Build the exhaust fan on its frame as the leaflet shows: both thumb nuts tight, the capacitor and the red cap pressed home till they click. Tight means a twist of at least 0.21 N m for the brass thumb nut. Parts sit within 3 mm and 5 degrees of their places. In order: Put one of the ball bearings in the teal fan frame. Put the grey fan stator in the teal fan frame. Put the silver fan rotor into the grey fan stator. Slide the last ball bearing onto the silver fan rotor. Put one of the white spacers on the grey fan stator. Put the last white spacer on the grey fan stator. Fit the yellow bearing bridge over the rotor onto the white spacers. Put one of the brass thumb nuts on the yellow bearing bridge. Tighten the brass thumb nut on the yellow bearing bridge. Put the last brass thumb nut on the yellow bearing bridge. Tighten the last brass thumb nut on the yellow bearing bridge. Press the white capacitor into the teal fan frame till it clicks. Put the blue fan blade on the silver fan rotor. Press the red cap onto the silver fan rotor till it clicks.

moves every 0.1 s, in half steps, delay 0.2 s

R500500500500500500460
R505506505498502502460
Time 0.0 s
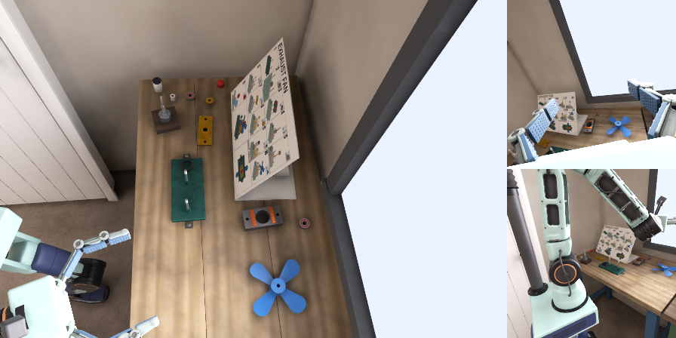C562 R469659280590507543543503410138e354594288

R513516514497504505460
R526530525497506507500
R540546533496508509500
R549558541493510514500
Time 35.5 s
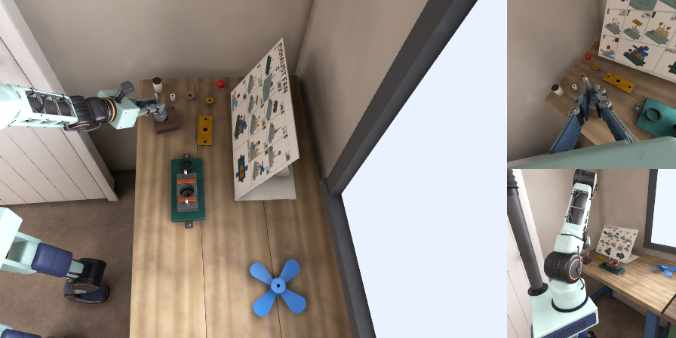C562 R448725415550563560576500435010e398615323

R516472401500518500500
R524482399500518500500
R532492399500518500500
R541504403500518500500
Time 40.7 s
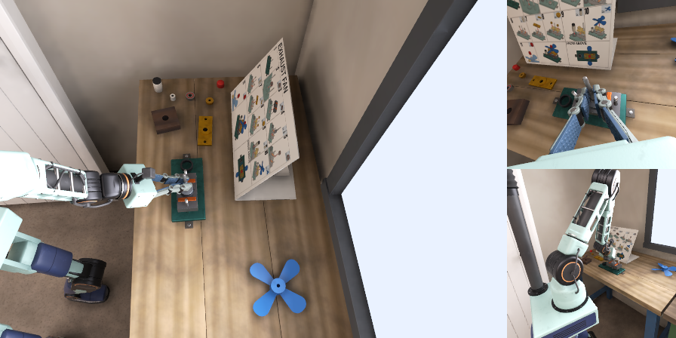C562 R471740361569563537548499412010e409617301

R498506500
R500504500
R500502500502500500500
hold
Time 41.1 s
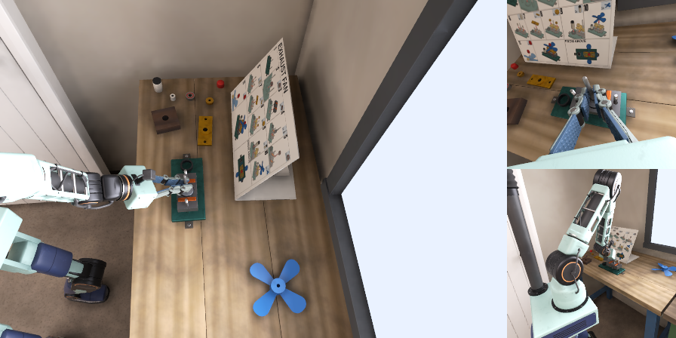C562 R471742361569563537548499412010e410618301

hold
R500502500500500500511
hold
hold
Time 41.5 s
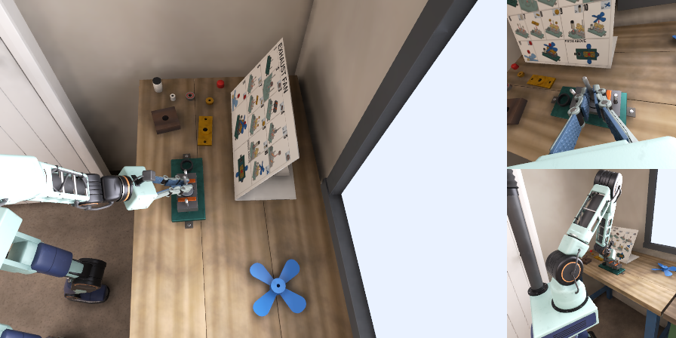C562 R471743361569562537548500412010e411619301

R500500500
hold
hold
R500486500
R500466500
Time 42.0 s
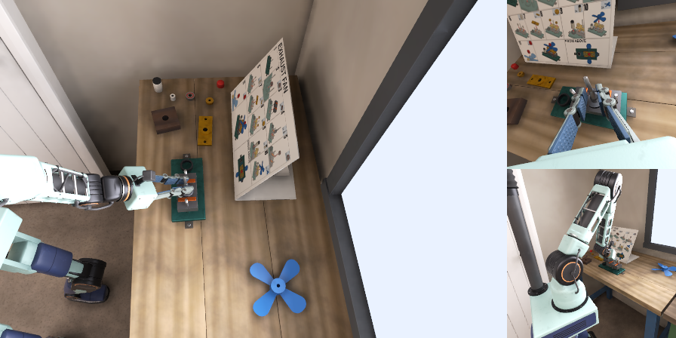C562 R471743361569562537548500412021e411619301

R500444500
R498428502
R497420507e420446500
R497424517500500500540
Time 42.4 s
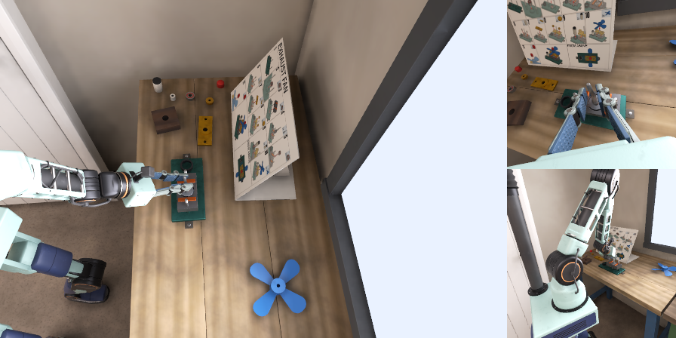C562 R471736361569562537548500412021e405614300

R493448546500498502500
R489476576
R489504594500498500500
R488524599500498500500
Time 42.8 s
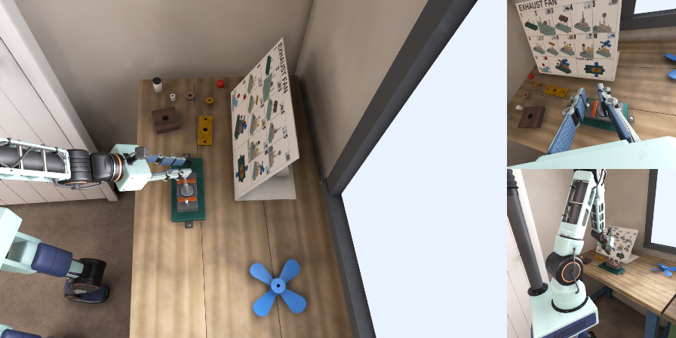C562 R470720366568563538548500413031e390605301

R490532598
R490536598500498500500
R488536601e522542573
R490536600
